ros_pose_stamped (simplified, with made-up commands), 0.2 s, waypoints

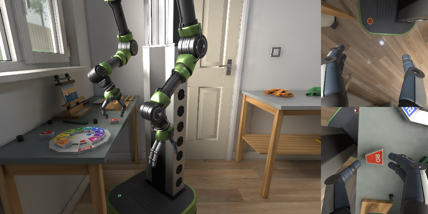R 143 -137 789, 1 -1 -100, 87 -49 2, 62, tips 0 -40 145, 12 39 147, -12 39 147. L 111 219 666, 0 0 -100, -100 5 0, 126, tips 0 75 145, 12 -74 147, -12 -74 147. Base. Camera 626 700 1089, -69 -68 -26, -70 71 -1
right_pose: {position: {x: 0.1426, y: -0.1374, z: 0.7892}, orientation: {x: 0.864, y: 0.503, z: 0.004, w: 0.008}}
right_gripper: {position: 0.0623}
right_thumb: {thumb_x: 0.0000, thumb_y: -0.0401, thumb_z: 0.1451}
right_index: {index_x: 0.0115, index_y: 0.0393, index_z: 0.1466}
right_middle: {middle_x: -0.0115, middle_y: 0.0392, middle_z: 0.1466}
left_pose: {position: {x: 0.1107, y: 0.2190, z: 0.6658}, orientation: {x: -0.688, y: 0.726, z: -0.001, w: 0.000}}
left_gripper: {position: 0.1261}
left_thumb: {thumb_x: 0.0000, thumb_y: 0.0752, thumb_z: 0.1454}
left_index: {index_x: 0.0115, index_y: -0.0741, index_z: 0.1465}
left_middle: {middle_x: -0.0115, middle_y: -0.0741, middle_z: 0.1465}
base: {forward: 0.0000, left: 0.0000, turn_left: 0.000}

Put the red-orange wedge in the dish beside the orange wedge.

right_pose: {position: {x: 0.1424, y: -0.1375, z: 0.7720}, orientation: {x: 0.864, y: 0.503, z: 0.004, w: 0.008}}
right_gripper: {position: 0.0540}
right_thumb: {thumb_x: 0.0000, thumb_y: -0.0351, thumb_z: 0.1451}
right_index: {index_x: 0.0115, index_y: 0.0343, index_z: 0.1466}
right_middle: {middle_x: -0.0115, middle_y: 0.0342, middle_z: 0.1466}
left_pose: {position: {x: 0.1107, y: 0.2189, z: 0.6658}, orientation: {x: -0.688, y: 0.726, z: -0.001, w: -0.001}}
base: {forward: 0.0001, left: 0.0000, turn_left: 0.000}
